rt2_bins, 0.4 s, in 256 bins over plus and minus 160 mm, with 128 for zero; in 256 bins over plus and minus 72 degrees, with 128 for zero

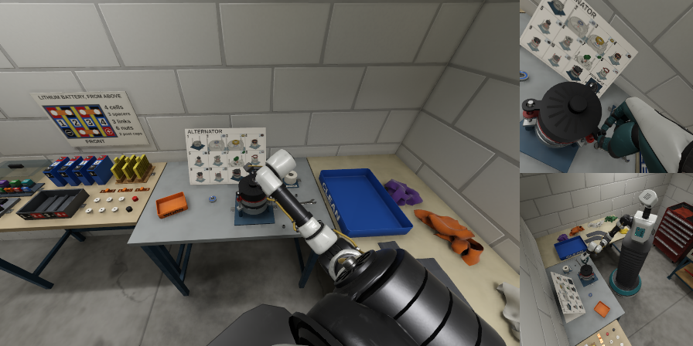R 465 -420 185, 0 -1 -100, 82 -57 0, 1, tips 15 35 124, 16 57 125, 6 43 69, -9 40 61, -21 40 55. Base. Head -37 41. Camera 59 -55 733, 60 -45 -66, -60 -80 0

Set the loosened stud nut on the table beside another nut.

0 128 129 128 129 128 201 254 128 128 128 128 128 128 128 128 125 127 129 125 128 128 126 128 128 128 128 128
